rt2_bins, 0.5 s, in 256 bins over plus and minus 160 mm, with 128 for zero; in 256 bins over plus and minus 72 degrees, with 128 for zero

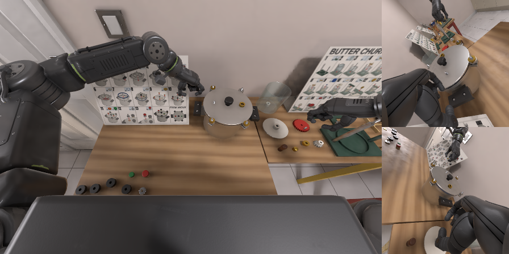R 336 -395 202, 0 0 -100, 65 76 0, 8, tips 15 25 91, 14 54 92, 5 36 62, -8 33 55, -18 33 50. L 487 -1 181, 1 0 -100, -10 99 0, 19, tips 14 -17 90, 14 -62 92, 5 -36 62, -8 -34 55, -18 -33 50. Base. Head 0 58. Camera 122 -2 537, 53 0 -85, 0 -100 0

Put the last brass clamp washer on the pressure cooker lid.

0 128 128 128 128 128 128 230 128 128 128 128 128 128 128 128 128 128 128 128 128 128 128 68 201 110 128 128 117 193 128 128 128 128 128 128 128 128 128 128 128 128 128 128 128 128 128 128 128 128
